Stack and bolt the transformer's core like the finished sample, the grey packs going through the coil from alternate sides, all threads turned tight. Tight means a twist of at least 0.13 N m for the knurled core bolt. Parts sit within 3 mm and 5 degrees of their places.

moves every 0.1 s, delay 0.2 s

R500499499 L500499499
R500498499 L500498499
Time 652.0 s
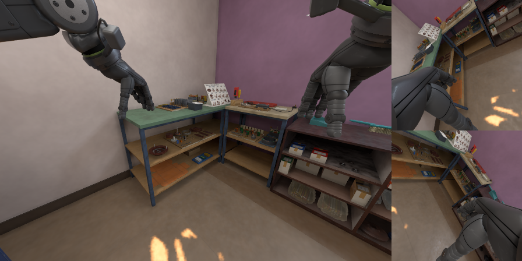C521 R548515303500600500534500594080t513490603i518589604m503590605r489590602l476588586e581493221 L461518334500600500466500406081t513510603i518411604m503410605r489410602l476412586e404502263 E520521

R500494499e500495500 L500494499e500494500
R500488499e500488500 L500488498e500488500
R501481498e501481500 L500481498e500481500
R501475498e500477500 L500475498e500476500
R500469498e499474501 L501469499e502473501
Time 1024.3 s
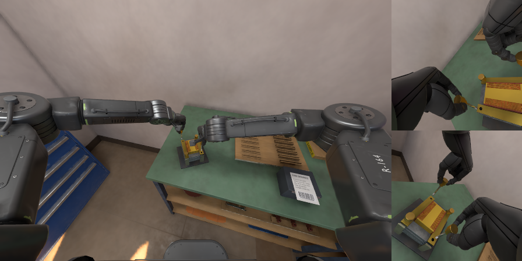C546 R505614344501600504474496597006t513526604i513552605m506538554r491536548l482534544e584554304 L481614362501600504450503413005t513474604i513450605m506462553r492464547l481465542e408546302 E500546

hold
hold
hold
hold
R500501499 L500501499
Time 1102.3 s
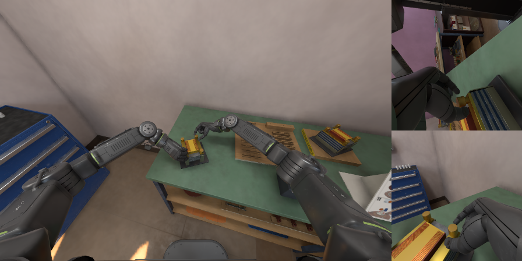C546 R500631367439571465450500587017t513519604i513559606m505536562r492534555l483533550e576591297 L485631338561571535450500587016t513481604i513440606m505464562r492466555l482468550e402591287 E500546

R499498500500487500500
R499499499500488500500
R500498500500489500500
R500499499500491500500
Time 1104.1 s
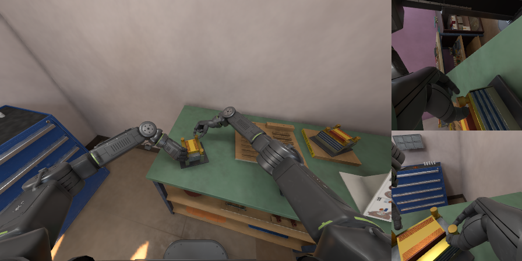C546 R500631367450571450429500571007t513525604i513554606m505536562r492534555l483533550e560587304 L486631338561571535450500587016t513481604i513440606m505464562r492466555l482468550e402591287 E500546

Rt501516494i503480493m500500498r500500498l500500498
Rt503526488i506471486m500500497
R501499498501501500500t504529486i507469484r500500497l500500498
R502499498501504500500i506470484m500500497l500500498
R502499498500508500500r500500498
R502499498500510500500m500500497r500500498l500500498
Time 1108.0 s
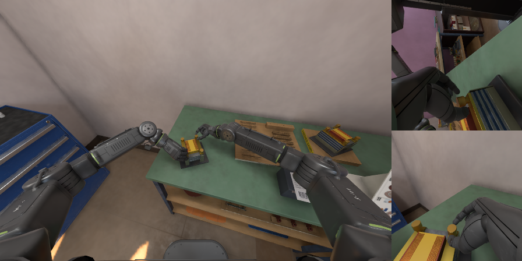C546 R500631367430571491487499599013t510523603i514559605m505537555r492535548l482535544e586590293 L485631338561571535450500587016t513481604i513440606m505464562r492466555l482468550e402591287 E500546

hold
Rm500500502r500500502l500500503
Rm500500501
Rr500500502
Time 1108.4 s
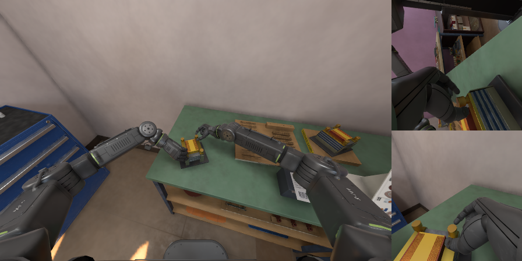C546 R500631367430571491487499599017t512519604i513560605m505537561r492534553l482533548e585590293 L485631338561571535450500587016t513481604i513440606m505464562r492466555l482468550e402591287 E500546

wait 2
R500500499500498500500
R501500499500495500500e498493505
R501499500500492500500e496492507
R501498501500490500500
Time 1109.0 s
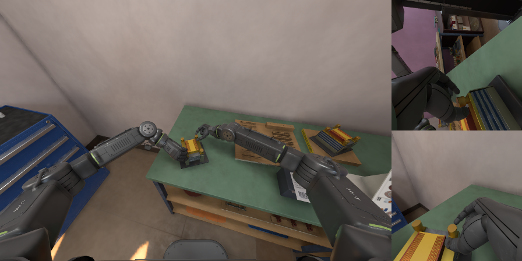C546 R500631367430571490486500599017t512519604i513560605m505537562r492534555l482533550e585590293 L485631338561571535450500587016t513481604i513440606m505464562r492466555l482468550e402591287 E500546

R500499500500488500500
R500499500500488500500
R500499500500487500500
R499499500500487500500
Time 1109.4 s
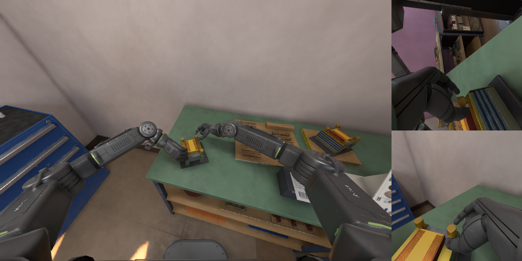C546 R500631367432571483476500597017t512519604i513560605m505537562r492534555l482533550e584588295 L485631338561571535450500587016t513481604i513440606m505464562r492466555l482468550e402591287 E500546

R499499500500486500500
R499499500500486500500
R500499500500486500500
R499499500500486500500
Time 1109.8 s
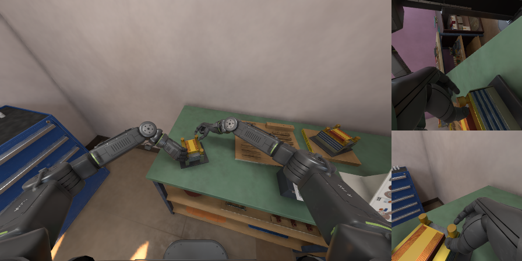C546 R500631367436571472460500591017t512519604i513560605m505537562r492534555l482533550e580589296 L485631338561571535450500587016t513481604i513440606m505464562r492466555l482468550e402591287 E500546

R499499500500486500500
R499499500500485500500
R499499500500486500500
R499499500500487500500
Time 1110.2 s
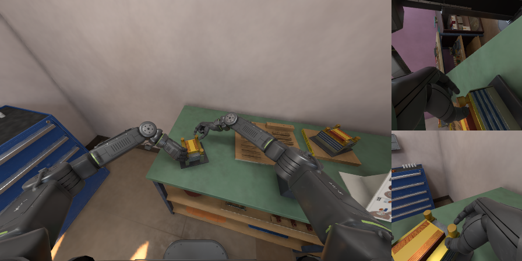C546 R500631367441571461445500583017t512519604i513560605m505537562r492534555l482533550e573590299 L485631338561571535450500587016t513481604i513440606m505464562r492466555l482468550e402591287 E500546

R499499499500488500500
R500499499501490500500
R500499498501493500500
R500499498
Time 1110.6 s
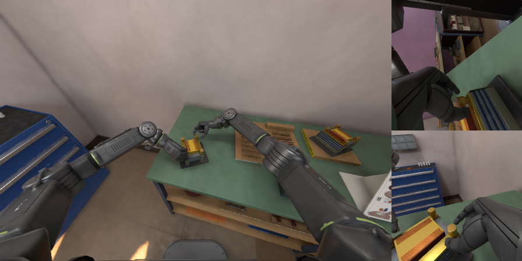C546 R500631367448571452433500574017t512519604i513560605m505537562r492534555l482533550e565587302 L485631338561571535450500587016t513481604i513440606m505464562r492466555l482468550e402591287 E500546

hold
hold
hold
hold
hold
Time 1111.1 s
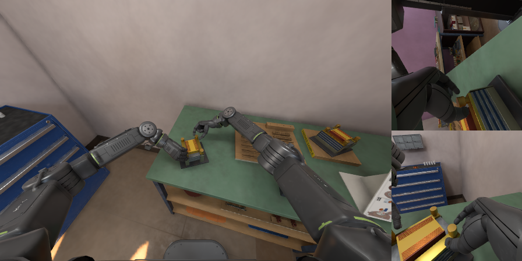C546 R500631367450571451430499571017t512519604i513560605m505537562r492534555l482533550e561586304 L485631338561571535450500587016t513481604i513440606m505464562r492466555l482468550e402591287 E500546

R500498498
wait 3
Rt501502500i500498500
Rt501504500i500496500
Ri500496500
Rt500504500i500496500
Rt500503500i500495500
Rt500503500
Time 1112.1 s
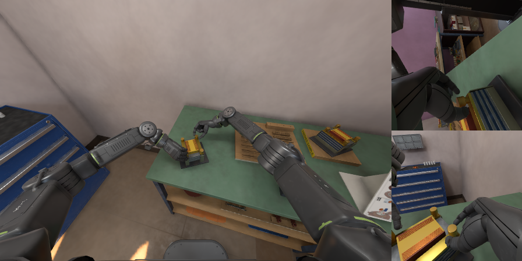C546 R500631367450571451430499571012t513522604i513557605m505537562r492534555l482533550e561586304 L485631338561571535450500587016t513481604i513440606m505464562r492466555l482468550e402591287 E500546

Rt500503500i500495500
Rt500503501i500500499
Rt500503500
Rt500505499i501491498
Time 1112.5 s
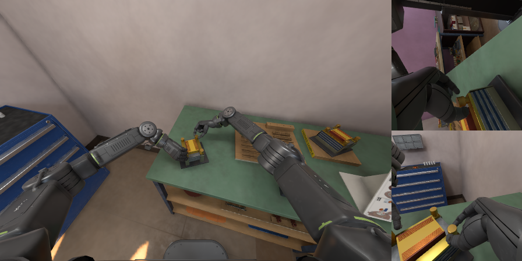C546 R500631367450571451430499571007t513525604i513554606m505537562r492534555l482533550e561586304 L485631338561571535450500587016t513481604i513440606m505464562r492466555l482468550e402591287 E500546

Rt501517493i503479493m500500498r500500498l500500498
Rt503527487i506470486m500500497
Rt504528486i507469484r500500498l501500498
R501499497499503500500t504529486i507469484m500500497r500500498l501501498
R501499497499506500500t503526488i505472486r500500498
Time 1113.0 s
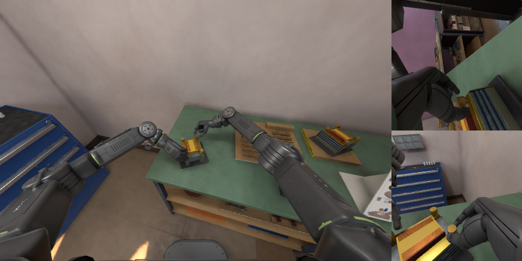C546 R500631367450571451430499571004t513528604i513552605m505537560r492534554l482533549e561586304 L485631337561571535450500587016t513481604i513440606m505464562r492466555l482468550e402591287 E500546

R501499496499509500500t503522491i505476489m500500497r500500498l500500498
R501499496500510500500t503525489i505474487r500500498l500500498
R501499496500511500500t504528487i506471485m500500497r500500498
R501499496500512500500t505529486i507469484r500500498l500500498e522504492
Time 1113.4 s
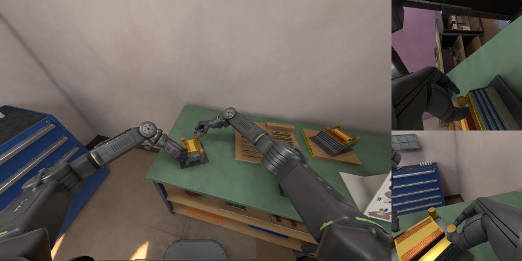C546 R500631367447571453434500575004t513528604i513551605m506537557r492534551l482534546e565587302 L485631337561571535450500587016t513481604i513440606m505464562r492466555l482468550e402591286 E500546

R501500496500513500500i506470484m500500498r500500498
R501500496500513500500m500501498r500501498l500501498
R501500496500513500500
R501500496500513500500
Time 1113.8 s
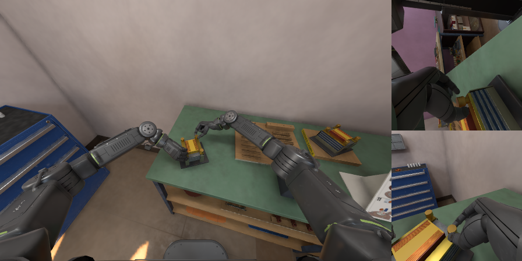C546 R500630367442571461444500583003t511528604i513551606m506537554r492534549l482534544e572589300 L485630337561571535450500587016t513481604i513440606m505464562r492466555l482468550e402591287 E500546

R501499496500513500500t507527487i506469483r499501499
R501500497500512500500
R501500497500512500500
R501500497500512500500
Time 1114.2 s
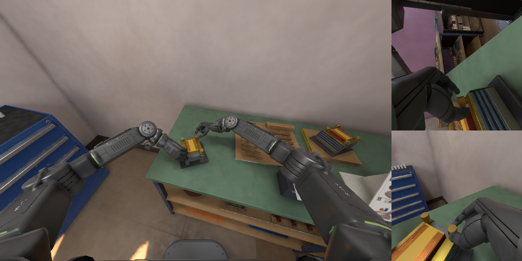C546 R500630367437571468456501590003t510529603i514552606m506538553r492535548l482535543e579589297 L485630338561571535450500587016t513481604i513440606m505464562r492466555l482468550e402591287 E500546

R501500497501512500500t510526487r500501500
R501500497501511500500
R501500497500511500500e508492500
R501500497500511500500
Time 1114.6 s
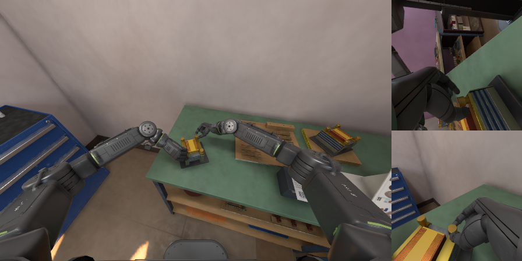C546 R500630367433571477469501595002t509530603i514552606m506538553r491535547l482535543e583588296 L485630338561571535450500587016t513481604i513440606m505464562r492466555l482468550e402591287 E500546

R501500498500510500500
R500500498500508501500
R500500498500505501500t511525488i506468482
hold
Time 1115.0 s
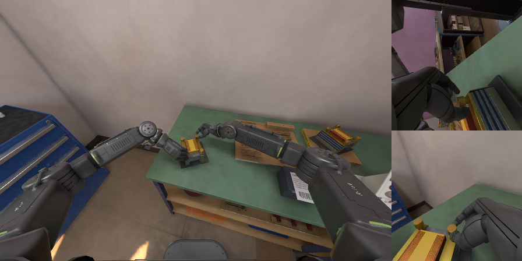C546 R501630367431571487482501598002t509531602i514552606m506538553r491536547l482535543e586585295 L485630338561571535450500587016t513481604i513440606m505464562r492466555l482468550e402591287 E500546

hold
hold
hold
R499499498
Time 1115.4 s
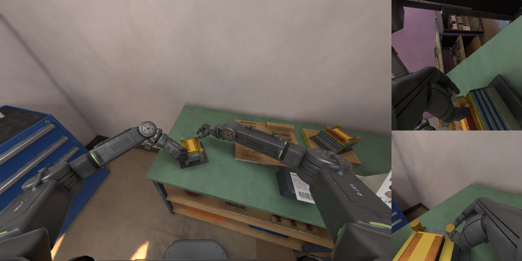C546 R501630367430571490486501599001t511530603i513551605m506538553r491536547l482535543e586586295 L485630337561571535450500587016t513481604i513440606m505464562r492466555l482468550e402591287 E500546

Rt510525487i506470483
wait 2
Rt506516494i503481492
Rt501503499i500496499
Rt500499500i500501500
Rt500499500i500501500
Rt501498500i500501500
Rt501498500i500501499
